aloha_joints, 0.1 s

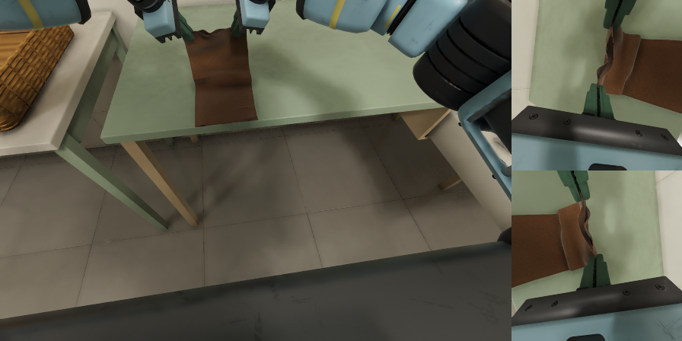R joints 127 12 -79 58 75 -65 -50, 759 -41 938, 53 29 -79, 83 1 56, 2. L joints 140 17 -107 62 98 -50 -48, 758 73 937, 54 -30 -79, -83 -1 -56, 2. Torso joints 294. Base. Head -8 58. Camera 216 -10 1180, 52 -7 -85, -14 -99 0
[2.441, 0.290, -1.866, 1.074, 1.717, -0.874, -0.846, 0.02, 2.210, 0.216, -1.386, 1.005, 1.310, -1.130, -0.865, 0.02, 0.294, 0.000, 0.000, 0.000, -0.140, 1.014]

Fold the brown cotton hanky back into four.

[2.401, 0.253, -1.839, 0.973, 1.755, -0.900, -0.922, 0.01, 2.199, 0.172, -1.374, 0.898, 1.338, -1.127, -0.934, 0.00, 0.294, 0.000, 0.000, 0.000, -0.139, 1.012]
